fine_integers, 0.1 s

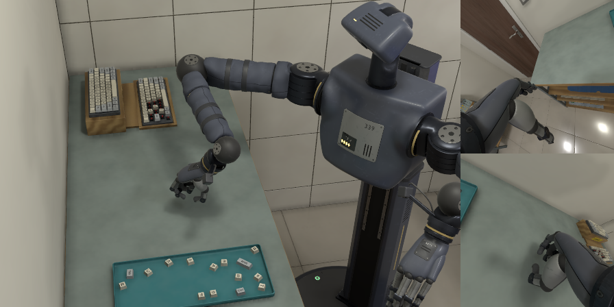R 443 -326 58, 0 0 -100, 42 -91 0, 12, tips 18 28 106, 18 66 108, 6 44 74, -10 40 66, -21 39 59. L 460 351 222, 0 0 -100, -100 0 0, 96, tips 15 12 123, 21 -106 124, 4 -106 125, -13 -107 122, -28 -104 102. Base. Camera 1396 694 1284, -59 -54 -61, -68 74 1
44346,-32632,5755,30661,6679,-23,1176,1765,2824,10642,1795,6633,10762,608,4367,7431,-988,4032,6605,-2142,3876,5920,45978,35056,22248,22217,-22210,-12,9600,1510,1198,12309,2108,-10567,12423,400,-10621,12529,-1252,-10688,12155,-2813,-10439,10221,0,0,0

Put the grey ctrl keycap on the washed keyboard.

46481,-27693,5843,30268,8274,-22,1188,1764,2804,10643,1795,6638,10757,600,4368,7378,-989,4032,6606,-2115,3879,5932,45995,35052,22314,22214,-22210,2,9600,1510,1198,12309,2108,-10567,12423,400,-10621,12529,-1252,-10688,12155,-2813,-10439,10221,0,1,2
